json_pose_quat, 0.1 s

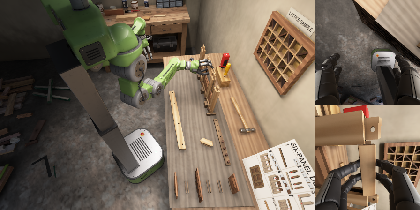R 677 -158 250, 80 -57 -20, 15 -13 98, 22, tips 18 -18 145, 18 19 145, -18 20 146, -18 -17 145. L 426 316 230, 0 0 -100, 0 -100 0, 126, tips 18 74 147, 18 -74 147, -18 -74 147, -18 74 147. Base. Camera -100 -702 989, 31 54 -78, 81 -58 -8
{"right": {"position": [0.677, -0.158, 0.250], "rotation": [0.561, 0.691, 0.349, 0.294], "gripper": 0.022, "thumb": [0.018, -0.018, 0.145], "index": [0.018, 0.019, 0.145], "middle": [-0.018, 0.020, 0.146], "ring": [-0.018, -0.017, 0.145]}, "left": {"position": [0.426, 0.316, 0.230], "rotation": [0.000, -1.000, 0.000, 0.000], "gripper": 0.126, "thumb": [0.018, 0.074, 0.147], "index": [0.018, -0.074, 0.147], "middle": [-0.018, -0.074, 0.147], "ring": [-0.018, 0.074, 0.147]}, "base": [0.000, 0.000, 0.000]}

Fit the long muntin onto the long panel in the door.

{"right": {"position": [0.674, -0.156, 0.245], "rotation": [0.612, 0.645, 0.325, 0.323], "gripper": 0.007, "thumb": [0.018, 0.006, 0.134], "index": [0.017, -0.017, 0.125], "middle": [-0.019, -0.018, 0.125], "ring": [-0.019, 0.016, 0.127]}, "left": {"position": [0.426, 0.315, 0.230]}}
